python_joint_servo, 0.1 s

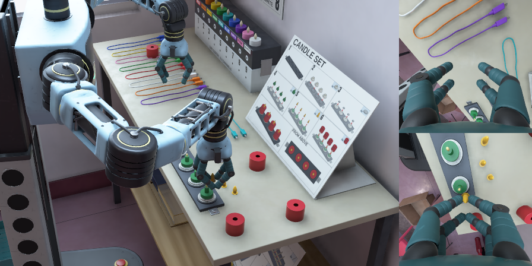R joints 81 67 -91 121 82 -84 54, 403 -247 87, 1 0 -100, 100 2 1, 7, tips 18 -11 130, 19 12 131, -19 7 129, -19 -7 129. L joints 80 75 -87 132 -96 87 44, 358 255 111, 0 0 -100, 97 -23 0, 44, tips 19 30 131, 19 -30 131, -19 -30 131, -19 30 131. Torso joints 678. Base. Camera 207 -1400 1015, 11 82 -56, 99 -14 0
right.servo_j([1.415, 1.168, -1.592, 2.115, 1.423, -1.459, 0.936])
right.gripper.move(0.007)
right.move_thumb(0.018, -0.011, 0.130)
right.move_index(0.019, 0.012, 0.131)
right.move_middle(-0.019, 0.007, 0.129)
right.move_ring(-0.019, -0.007, 0.129)
left.servo_j([1.400, 1.311, -1.516, 2.302, -1.676, 1.517, 0.763])
left.gripper.move(0.044)
left.move_thumb(0.019, 0.030, 0.131)
left.move_index(0.019, -0.030, 0.131)
left.move_middle(-0.019, -0.030, 0.131)
left.move_ring(-0.019, 0.030, 0.131)
torso.move(0.678)
base.move(0.000, 0.000, 0.000)

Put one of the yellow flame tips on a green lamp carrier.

right.servo_j([1.397, 1.165, -1.602, 2.144, 1.408, -1.450, 0.829])
right.gripper.move(0.000)
right.move_thumb(0.018, -0.006, 0.128)
right.move_index(0.019, 0.003, 0.127)
right.move_middle(-0.019, 0.003, 0.127)
right.move_ring(-0.019, -0.003, 0.127)
left.gripper.move(0.043)
left.move_thumb(0.019, 0.029, 0.131)
